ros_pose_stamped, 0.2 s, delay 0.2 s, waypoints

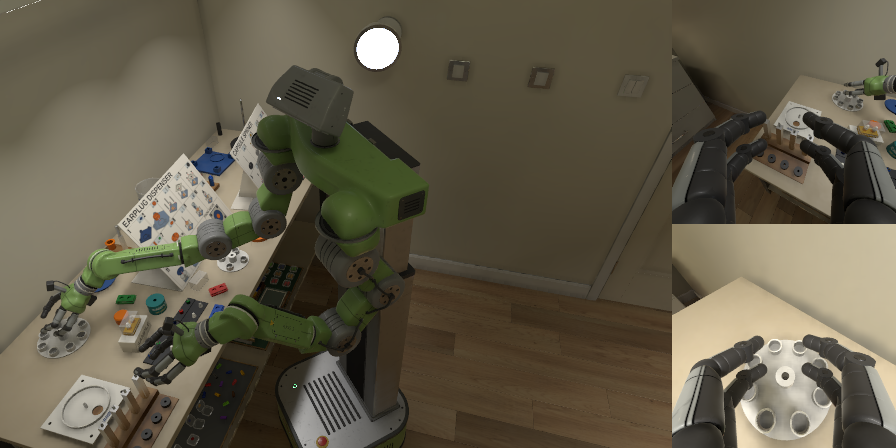R 801 -287 75, 79 -2 -62, -2 -100 0, 42, tips 18 -29 147, 18 29 147, -18 29 146, -18 -29 147. L 551 135 264, 84 -29 -45, -32 -95 0, 40, tips 18 28 147, 18 -28 147, -18 -28 147, -18 28 147. Base. Camera 443 852 1150, -35 -68 -64, -89 46 -1
right_pose: {position: {x: 0.8009, y: -0.2868, z: 0.0749}, orientation: {x: 0.899, y: -0.011, z: 0.437, w: 0.006}}
right_gripper: {position: 0.0422}
right_thumb: {thumb_x: 0.0184, thumb_y: -0.0294, thumb_z: 0.1469}
right_index: {index_x: 0.0184, index_y: 0.0288, index_z: 0.1467}
right_middle: {middle_x: -0.0184, middle_y: 0.0287, middle_z: 0.1463}
right_ring: {ring_x: -0.0184, ring_y: -0.0287, ring_z: 0.1466}
left_pose: {position: {x: 0.5511, y: 0.1348, z: 0.2637}, orientation: {x: 0.841, y: -0.139, z: 0.515, w: 0.086}}
left_gripper: {position: 0.0397}
left_thumb: {thumb_x: 0.0184, thumb_y: 0.0280, thumb_z: 0.1466}
left_index: {index_x: 0.0184, index_y: -0.0277, index_z: 0.1465}
left_middle: {middle_x: -0.0184, middle_y: -0.0277, middle_z: 0.1465}
left_ring: {ring_x: -0.0184, ring_y: 0.0277, ring_z: 0.1465}
base: {forward: 0.0000, left: 0.0000, turn_left: 0.000}

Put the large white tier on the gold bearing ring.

right_pose: {position: {x: 0.7991, y: -0.2882, z: 0.0473}, orientation: {x: 0.899, y: -0.013, z: 0.438, w: 0.004}}
right_gripper: {position: 0.0424}
right_index: {index_x: 0.0184, index_y: 0.0289, index_z: 0.1467}
right_middle: {middle_x: -0.0184, middle_y: 0.0290, middle_z: 0.1464}
right_ring: {ring_x: -0.0184, ring_y: -0.0288, ring_z: 0.1466}
left_pose: {position: {x: 0.5509, y: 0.1351, z: 0.2629}, orientation: {x: 0.843, y: -0.137, z: 0.514, w: 0.085}}
left_thumb: {thumb_x: 0.0184, thumb_y: 0.0277, thumb_z: 0.1467}
left_index: {index_x: 0.0184, index_y: -0.0282, index_z: 0.1470}
left_middle: {middle_x: -0.0184, middle_y: -0.0282, middle_z: 0.1470}
left_ring: {ring_x: -0.0184, ring_y: 0.0282, ring_z: 0.1470}
base: {forward: -0.0002, left: -0.0005, turn_left: 0.000}
